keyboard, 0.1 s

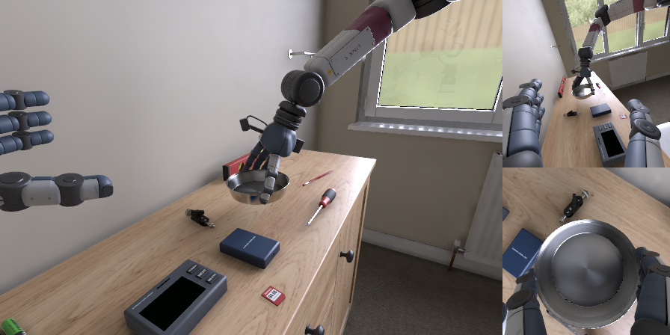R 11 247 569, -41 91 -5, -12 0 99, 126, tips 0 -81 141, 23 79 144, 0 81 142, -23 78 143. L -189 64 244, 64 7 77, 72 29 -63, 126, tips 0 76 145, 23 -74 147, 0 -74 147, -23 -74 147. Camera 326, -1 34 94, 100 2 0

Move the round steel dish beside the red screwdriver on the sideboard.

R> d8 f7 s11 q2
